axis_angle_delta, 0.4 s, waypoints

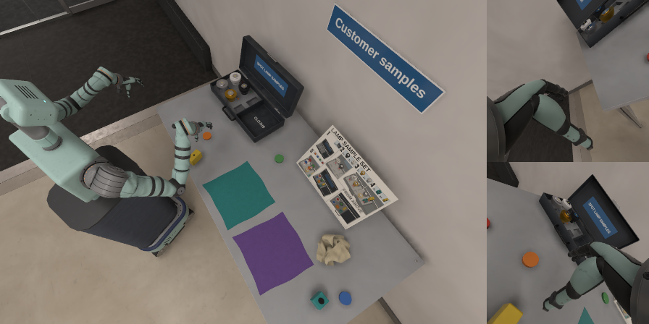R 496 -250 161, 0 0 -100, 100 -1 0, 81, tips 13 -10 103, 18 89 104, 3 90 105. L 481 236 180, 0 1 -100, -100 0 0, 81, tips 13 11 103, 18 -89 104, 3 -89 105. Base. Camera 91 -833 1207, 34 27 -90, 60 -80 -2

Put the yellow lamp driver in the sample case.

right position: -6.2 0.3 -2.0; rotation: -0.04 -0.04 -1.00 0.5; thumb: 0.0 0.0 0.0; index: 0.0 0.0 0.0; middle: 0.0 0.0 0.0
left position: 0.0 0.0 0.0; thumb: 0.0 -0.1 0.1; index: 0.0 0.1 0.0; middle: 0.0 0.0 0.0
base: 0.0 0.0 0.0
